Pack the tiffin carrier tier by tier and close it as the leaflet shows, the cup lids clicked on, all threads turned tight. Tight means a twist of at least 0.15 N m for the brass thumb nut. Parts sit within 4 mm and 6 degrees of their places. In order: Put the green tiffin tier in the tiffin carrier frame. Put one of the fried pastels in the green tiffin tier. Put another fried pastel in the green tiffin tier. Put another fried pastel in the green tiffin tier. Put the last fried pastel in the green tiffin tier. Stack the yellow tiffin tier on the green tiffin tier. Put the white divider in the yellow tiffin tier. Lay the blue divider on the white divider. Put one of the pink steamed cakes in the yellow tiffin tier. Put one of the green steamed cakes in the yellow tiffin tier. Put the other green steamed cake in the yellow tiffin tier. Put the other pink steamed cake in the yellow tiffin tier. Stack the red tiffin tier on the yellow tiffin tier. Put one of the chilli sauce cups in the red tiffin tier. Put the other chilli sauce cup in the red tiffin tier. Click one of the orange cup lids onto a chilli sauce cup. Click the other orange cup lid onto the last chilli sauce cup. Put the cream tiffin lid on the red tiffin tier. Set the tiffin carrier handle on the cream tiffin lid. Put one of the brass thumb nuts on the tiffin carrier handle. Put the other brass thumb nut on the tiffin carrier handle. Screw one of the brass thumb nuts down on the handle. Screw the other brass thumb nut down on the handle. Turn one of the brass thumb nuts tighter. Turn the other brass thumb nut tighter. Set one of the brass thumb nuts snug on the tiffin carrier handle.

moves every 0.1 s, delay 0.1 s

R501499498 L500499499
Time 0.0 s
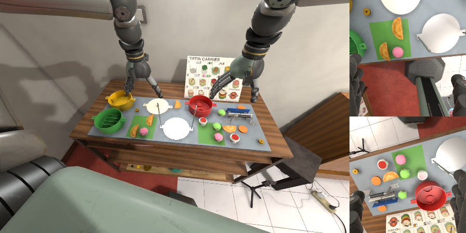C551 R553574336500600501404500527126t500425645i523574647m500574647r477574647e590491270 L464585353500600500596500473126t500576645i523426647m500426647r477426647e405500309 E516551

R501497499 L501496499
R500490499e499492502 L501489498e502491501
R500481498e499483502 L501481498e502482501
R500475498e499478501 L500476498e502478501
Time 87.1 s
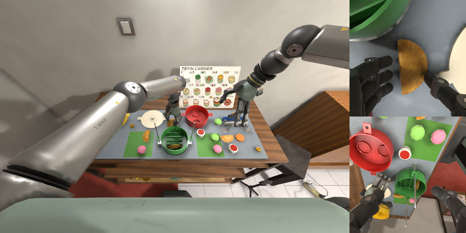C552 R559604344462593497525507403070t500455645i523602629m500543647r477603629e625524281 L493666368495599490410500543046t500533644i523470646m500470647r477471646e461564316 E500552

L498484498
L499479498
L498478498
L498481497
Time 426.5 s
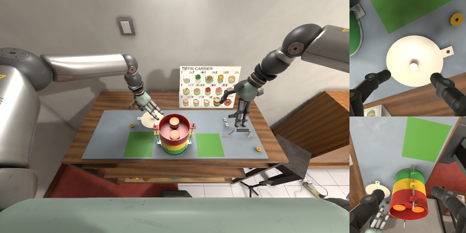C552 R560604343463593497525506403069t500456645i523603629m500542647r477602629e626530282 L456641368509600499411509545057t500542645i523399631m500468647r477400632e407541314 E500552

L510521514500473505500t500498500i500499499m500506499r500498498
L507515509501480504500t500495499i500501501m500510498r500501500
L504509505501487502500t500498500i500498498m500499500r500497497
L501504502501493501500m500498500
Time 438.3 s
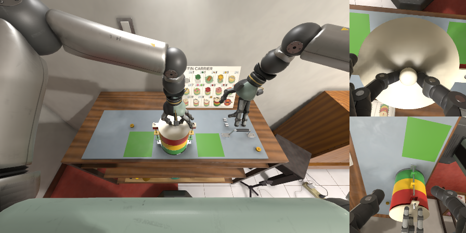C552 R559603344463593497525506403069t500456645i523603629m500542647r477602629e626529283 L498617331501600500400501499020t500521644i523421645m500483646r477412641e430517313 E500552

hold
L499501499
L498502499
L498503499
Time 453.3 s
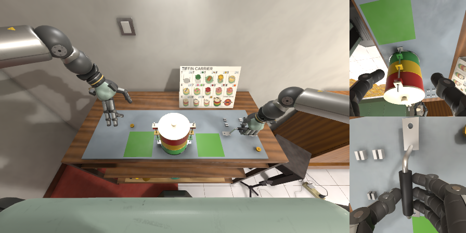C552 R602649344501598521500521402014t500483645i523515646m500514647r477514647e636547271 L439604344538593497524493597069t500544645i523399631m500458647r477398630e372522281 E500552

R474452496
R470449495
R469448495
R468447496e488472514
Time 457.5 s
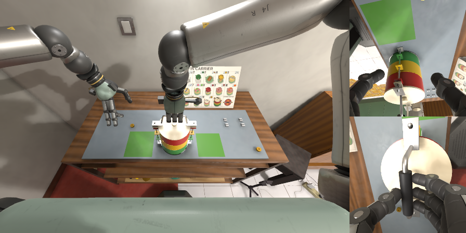C552 R498602331500598520502520402014t500483645i523515646m500514647r477514647e566504307 L439604344538592497524493597069t500544645i523399631m500458647r477398630e373522281 E500552

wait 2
R502499499
hold
R501500499
R501503498
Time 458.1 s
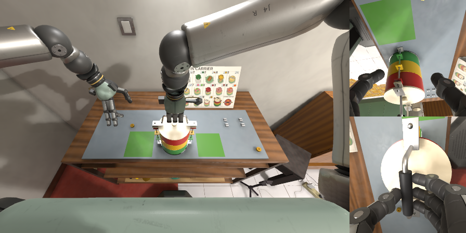C552 R498602331500598520502520402014t500483645i523515646m500514647r477514647e566504307 L439604344538592497524493597069t500544645i523399631m500458647r477398630e373522281 E500552

R501506498
R501507499
R501506499
R501503498
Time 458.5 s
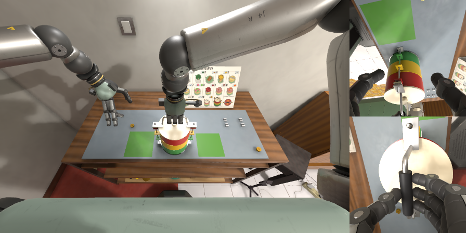C552 R498605331500598520502520402014t500483645i523515646m500514647r477514647e566505308 L439604344538592497524493597069t500544645i523399631m500458647r477398630e373522281 E500552

hold
hold
R501500499
hold
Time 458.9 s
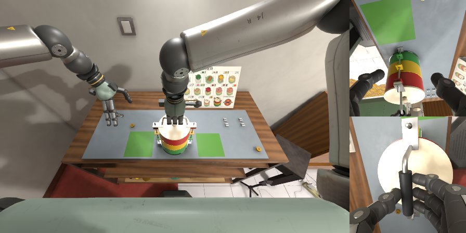C552 R498605331500598520502520402013t500483645i523515646m500514647r477514647e566506308 L439604344538592497524493597069t500544645i523399631m500458647r477398630e373522281 E500552

hold
Rt500504499i500499500m500497499r500497499
Rt500499500i500499500m500499500r500499500
Ri500501500m500501500r500501500
hold
Rt500499500i500502500m500501500r500502500
Ri500502500m500502500r500502500
Rt500495500i500505500m500505500r500505500
Rt500492500i500509500m500509500r500509500
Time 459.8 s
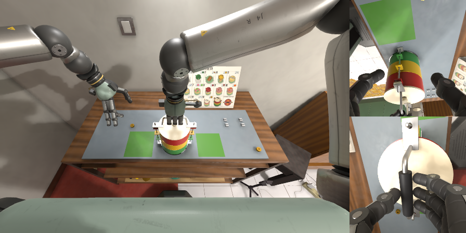C552 R498606331500598520502520402018t500480645i523517646m500516647r477516647e566506308 L439604344538592497524493597069t500544645i523399631m500458647r477398630e373522281 E500552

Rt500494500m500509500r500509500
Rm500506500r500506500
hold
hold
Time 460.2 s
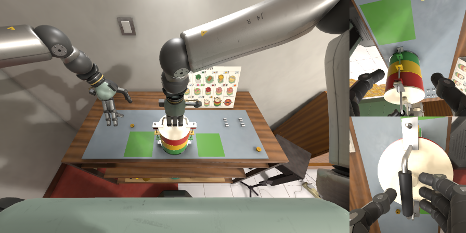C552 R498606331500598520502520402033t500474645i523525646m500525647r477525647e566506308 L439604344538592497524493597069t500544645i523399631m500458647r477398630e373522281 E500552

R501497499
R501493499
R501488499
R501483499
R501483499
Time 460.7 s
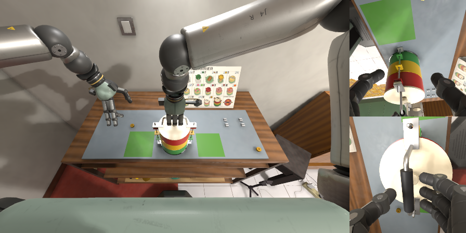C552 R498603331500598520502520402034t500474645i523525646m500525647r477525647e566505307 L439604344538592497524493597069t500544645i523399631m500458647r477398630e373522281 E500552

R501486499
R501490499
hold
hold
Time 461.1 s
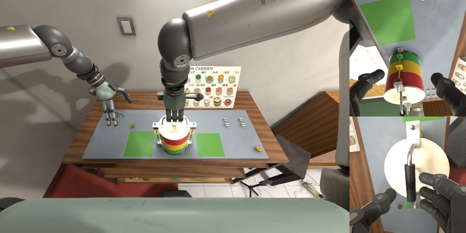C552 R498597331500598520502520402034t500474645i523525646m500525647r477525647e567502306 L439604344538592497524493597069t500544645i523399631m500458647r477398630e373522281 E500552

hold
hold
R507497499499499501500t500499500m500501500r500501500 L500504500500498501500t500498500i500498498m500502500
R516493501498498502500t500495500i500504501m500504500r500504500e520498495 L499510502499494503500t500495500m500505500
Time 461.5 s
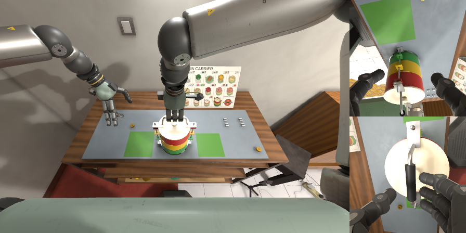C552 R498597331500598520502520402034t500474645i523525646m500525647r477525647e567502306 L439604344538593497524493597069t500544645i523399631m500458647r477398630e373522281 E500552

R529487505497496505500t500492500i500508501m500508500r500508500e538498490 L497519505497489505500t500492500m500508500
R541483508496495507500t500489500i500511501m500510500r500510500 L495529509495483507500t500489500m500511500
R553484510495494508500t500488500i500511500m500511500r500512500 L494539512494478509500t500495499m500507499
R560487511495492509500t500488500i500511500m500511500r500511500 L491547514494474511500t500483496i500500499m500525493r500502502e514524526
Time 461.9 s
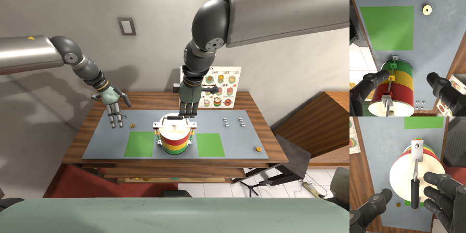C552 R512591334491599514507515401050t500466645i523534647m500533647r477533647e583502302 L437615347531595498504500600052t500536645i523400632m500466647r477398630e375525285 E500552

R562492512495492510500i500508499 L490548515495472511500t500499500i500497497m500501500r500500499
R563499512495492511500 L488550515495471511500t500498500i500497497m500502500
R560512511496493510500e546527475 L489550515497471511500t500503502m500491503r500498498
R555523510496493509500e534526481 L490548515498472511500t500501501r500496496
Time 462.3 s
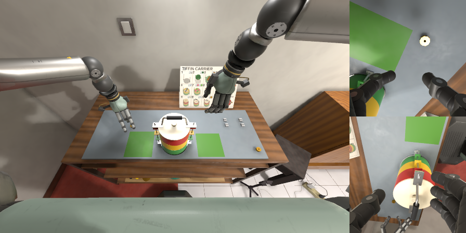C552 R538590339475597505517509402068t500457645i523542647m500542647r477542647e611511290 L431637354515599499462507592039t500531644i523402633m500474645r477401632e381535296 E500552

R548528509497494508500e524525487 L490542513499476510500r500496496
R538527507498495506500 L492533511500480508500
R526521504499497504500 L494523507501486505500r500496496
R514511502499498502500 L497513503501492503500r500496496
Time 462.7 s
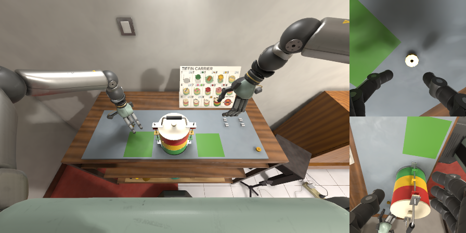C552 R557602343464593497524507403069t500456645i523543646m500542647r477542647e623521282 L427654360502600500433501574044t500532645i523402633m500470647r477401632e389544304 E500552

R506504499 L498505500
R501500499500500500500 L499501499500499500500
hold
hold
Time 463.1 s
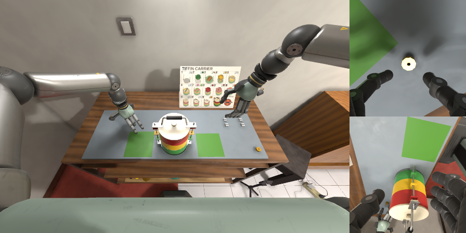C552 R560604344463593496525506403069t500456645i523543646m500542647r477542647e625524282 L427657361500600500429500570044t500532645i523402633m500470647r477401632e392547306 E500552

hold
hold
R498499499
hold
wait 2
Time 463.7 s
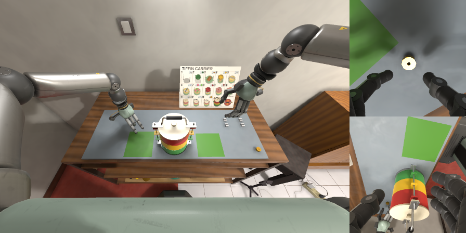C552 R559604344463593496525506403069t500456645i523543646m500542647r477542647e625524282 L427657361500600500429500571044t500532645i523402633m500470647r477401632e392547306 E500552

L499503498
L498508497
L497514497
L498517498
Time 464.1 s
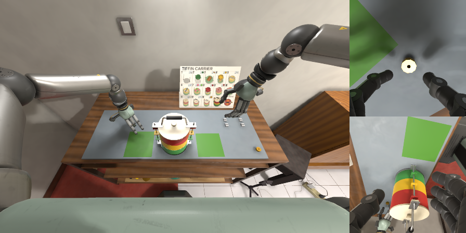C552 R559604344463593496525506403069t500456645i523543646m500542647r477542647e625524282 L426659360500600500429500571044t500532645i523402633m500470647r477401632e392548306 E500552

L499515498
L500510498
L500508498
L500506499
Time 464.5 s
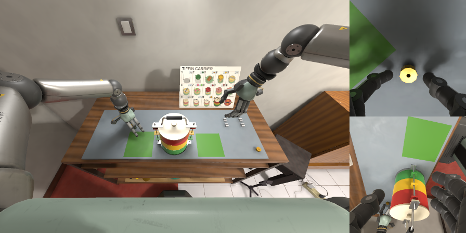C552 R559604344463593496525506403069t500456645i523543646m500542647r477542647e625524282 L426666360501600500429500571044t500532645i523402633m500470647r477401632e392552307 E500552

L500503499
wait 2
Lt500498500m500502500r500497497
Lt500495500m500505500
Lt500495500
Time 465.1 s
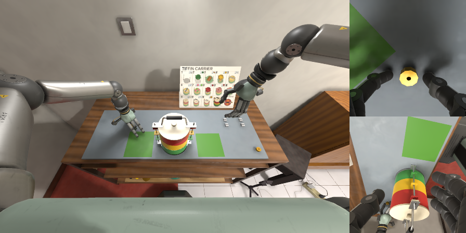C552 R559604344463593496525506403069t500456645i523543646m500542647r477542647e625524282 L426667360500600500429500571042t500531645i523402633m500471647r477401632e393553307 E500552

Lt500495500m500505500
Lt500495500m500505500r500496496
Lt500495500m500505500
Lt500495500m500505500
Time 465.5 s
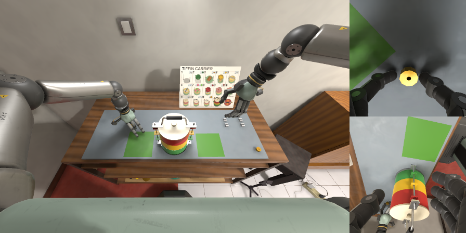C552 R559604344463593496525506403069t500456645i523543646m500542647r477542647e625524282 L426667360500600500429500571031t500526645i523402633m500477647r477402633e393553307 E500552

Lt500495500m500505500
Lt500495500m500505500
Lt500499500m500502500
Lt500496499i500497497m500506498r500497497
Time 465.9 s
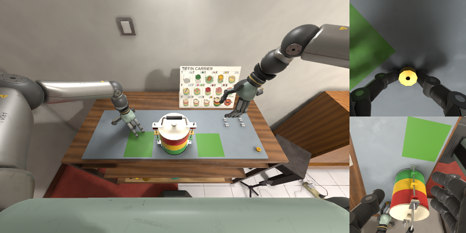C552 R559604344463593496525506403069t500456645i523543646m500542647r477542647e625524282 L426667360500600500429500571023t500522645i523402633m500481647r477402633e393553307 E500552

Lt500494498i500501501m500510496r500501501
Li500504503r500504503
Lt500492497i500506504m500511496r500505504
Li500506504m500510497r500505504
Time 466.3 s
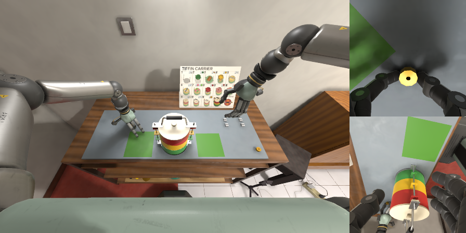C552 R559604344463593496525506403069t500456645i523543646m500542647r477542647e625524282 L426667360500600500429500571022t500521645i523405636m500482646r477405636e393553307 E500552

Li500507504r500506504
Lt500493498i500507504r500504503
L500498499i500507504
L500494499i500507504m500511496r500502501
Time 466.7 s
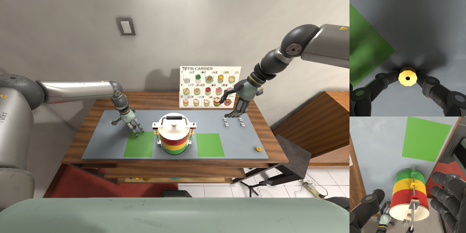C552 R559604344463593496525506403069t500456645i523543646m500542647r477542647e625524282 L426667360500600500429500571021t500521645i523413640m500482647r477410640e393553307 E500552

L500487498i500507504r500501500
L505478495501502500500e498484499
L511471492501506500500r500503502
L521466486500510500500r500506503
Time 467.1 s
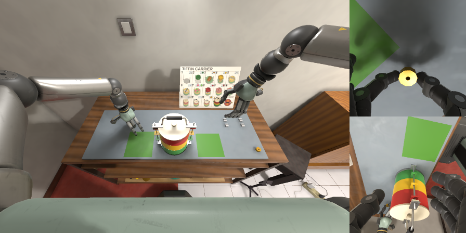C552 R559605344463593496525506403069t500456645i523543646m500542647r477542647e625524282 L428661359501600501431500572021t500521645i523420645m500482646r477412640e392550306 E500552

L529463480499514500500
L534459478499516500500i500501500r500503501
L535458477500517500500r500503501
L535459477500517500500i500501500r500504502
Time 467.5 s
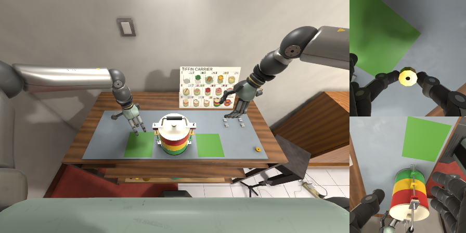C552 R559605344463593496525506403069t500456645i523543646m500542647r477542647e625524282 L440645351501600501448500585021t500521645i523422645m500482646r477418643e391540305 E500552

L534460477499516501500e514474502
L534459477499516500500e518473502
R499499499 L535458477500517500500
L534459477500517500500
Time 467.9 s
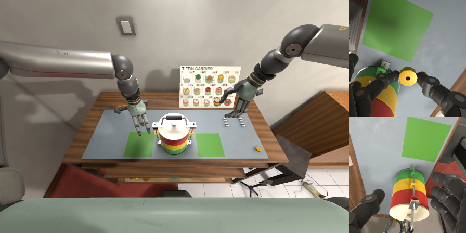C552 R559604344463593496525506403069t500456645i523543646m500542647r477542647e625524282 L456626341500600501471499596021t500521645i523422645m500482646r477422645e396528305 E500552

L533461478499516500500e522470499
L529465480499514500500e524466496
L524471484499511500500e519474496
L517480488500508500500
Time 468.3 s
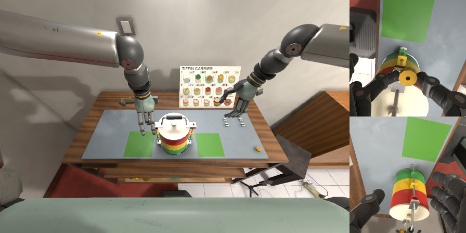C552 R559604344463593496525506403069t500456645i523543646m500542647r477542647e624523282 L469610333500600501493499600021t500521645i523422645m500482646r477422645e404514304 E500552

L509488493500505500500
L503494497
hold
hold
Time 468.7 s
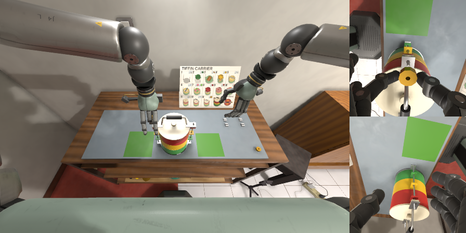C552 R559604344463593496525506403069t500456645i523543646m500542647r477542647e624523282 L473606330499600501499499600021t500521645i523422645m500482646r477422645e408510304 E500552

hold
hold
L499501499
L500503499
L500505499
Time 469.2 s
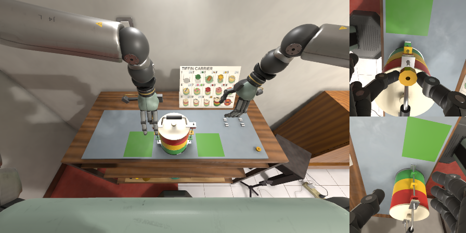C552 R559604344463593496525506403069t500456645i523543646m500542647r477542647e624523282 L473606330500600500499500600021t500521645i523422645m500482646r477422645e408510304 E500552

L500505499
L500504499
L500504499
L499504499
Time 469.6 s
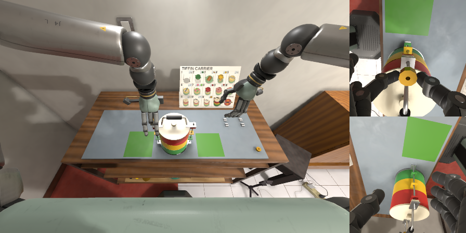C552 R559604344463593496525506403069t500456645i523543646m500542647r477542647e624523282 L474608330500600500499500600021t500521645i523422645m500482646r477422645e408511305 E500552

L499504499
L500504499
L500505499
L499504499
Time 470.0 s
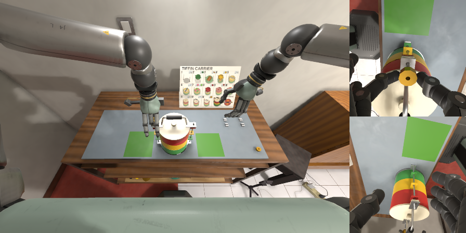C552 R559604344463593496525506403069t500456645i523543646m500542647r477542647e624523282 L474611331500600500499500600021t500521645i523422645m500482646r477422645e409513305 E500552

L499503499
L499503498
L499504498
L499504499
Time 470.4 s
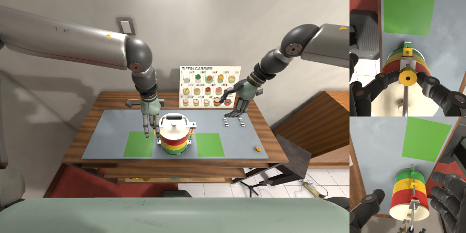C552 R559604344463593496525506403069t500456645i523543646m500542647r477542647e624523282 L474613331500600500499500600021t500521645i523422645m500482646r477422645e409514306 E500552

L499505499
L498499499
hold
hold
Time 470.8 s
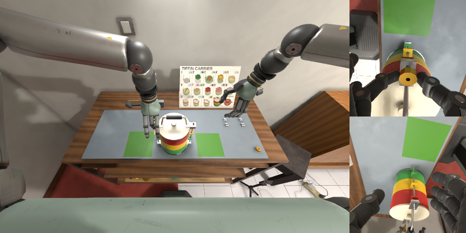C552 R559604344463593496525506403069t500456645i523543646m500542647r477542647e624523282 L474613331500600500499500600021t500521645i523422645m500482646r477422645e409515307 E500552

L500499498
hold
hold
L499499499
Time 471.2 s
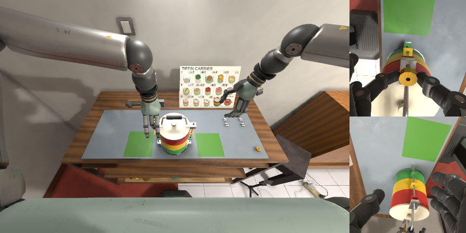C552 R559604344463593496525506403069t500456645i523543646m500542647r477542647e624523282 L474613331500600500499500600021t500521645i523422645m500482646r477422645e409514306 E500552

L498498499
L498497499
L499496499
hold
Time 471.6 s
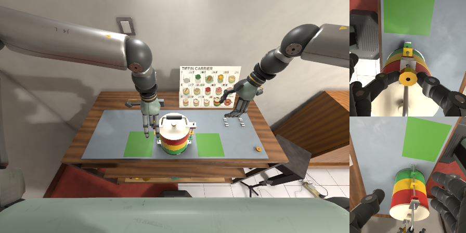C552 R559604344463593496525506403069t500456645i523543646m500542647r477542647e624523282 L474612331500600500499500600021t500521645i523422645m500482646r477422645e409514306 E500552

L499498499499500500500
L498498498
L498499498
hold
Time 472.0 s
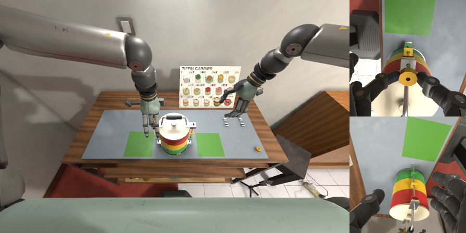C552 R559604344463593496525506403069t500456645i523543646m500542647r477542647e624523282 L474612330500600499499501600021t500521645i523422645m500482646r477422645e409514306 E500552

L499501499
L499502499
L499502499
L499503499
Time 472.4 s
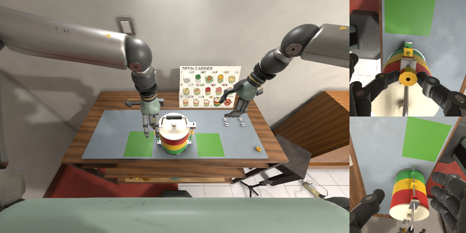C552 R559604344463593496525506403069t500456645i523543646m500542647r477542647e624523282 L474612331500600499499501600021t500521645i523422645m500482646r477422645e409514306 E500552

L499504498
L499505498
L499505499
L499504499
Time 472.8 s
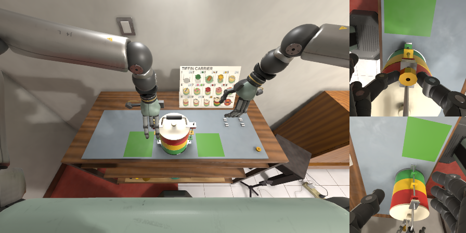C552 R559604344463593496525506403069t500456645i523543646m500542647r477542647e624523282 L474615330499600499499501600021t500521645i523422645m500482646r477422645e409515307 E500552

L500503499
L500502498
L500502498
hold
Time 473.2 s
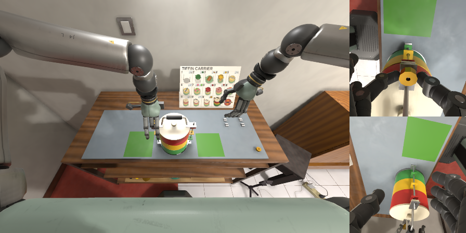C552 R559604344463593496525506403069t500456645i523543646m500542647r477542647e625523282 L474616330499600499499501600021t500521645i523422645m500482646r477422645e409516307 E500552

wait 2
Rt500498500i500502501m500502500r500503500
Rt500491501i500516501m500509501r500515500
Rt500483502i500534497m500520501r500530498
Rt500475501i500544491m500526500r500548488
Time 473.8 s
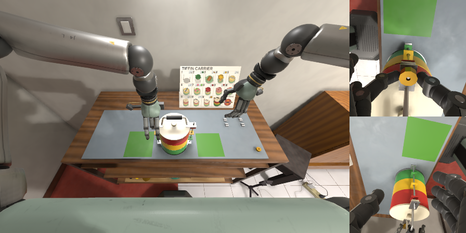C552 R559604344463593496525506403073t500454646i523547647m500545647r477546647e625523282 L474616330499600499499501600021t500521645i523422645m500482646r477422645e409516307 E500552

Rt500477499i500542484m500523499r500541486
Rt500484498i500523488m500514498
Rt500491498i500512491r500512492 L500499499
Rr500508494
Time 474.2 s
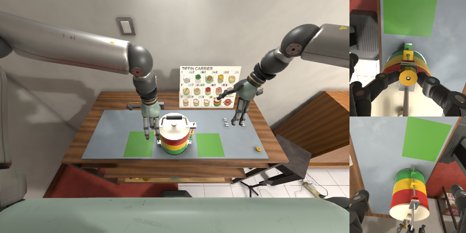C552 R559604344463593496525506403126t500429646i523596635m500573647r477594636e625523282 L474616330499600499499501600021t500521645i523422645m500482646r477422645e409516307 E500552

Ri500508493r500506495
R501501498500501500500t500502499i500507494m500497500 Lm500510497
R505504496499504499500t500506500m500493500
R512509493497508497500t500509500i500503497m500490500
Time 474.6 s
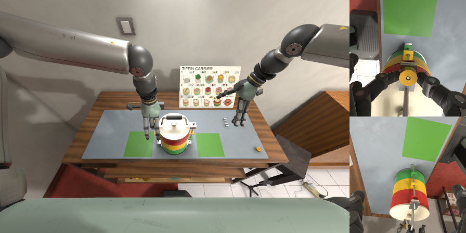C552 R559604344463593496524506403126t500425645i523600632m500573647r477602630e625524282 L474616330500600499499501600021t500521645i523422645m500482646r477422645e409517307 E500552

R520516490495514496500t500510500m500490500
R529524487494520494500t500510499m500490499
R536530484493525493500t500508499m500490499
R540533482492528492500t500506500m500489500
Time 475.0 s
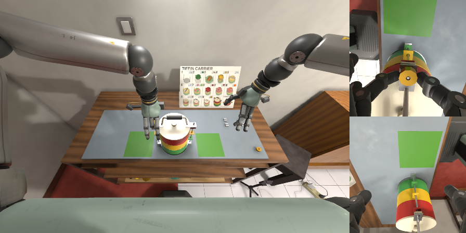C552 R568611340468595497504499400106t500437646i523600632m500561647r477602629e629528278 L474616330500600499499501600021t500521645i523422645m500482646r477422645e409517307 E500552

R541534482493529492500t500506500m500489500
R541535481493530492500t500507500m500489501
R541534482494530492500t500508499m500488500
R542535482495530491500t500508500m500488500
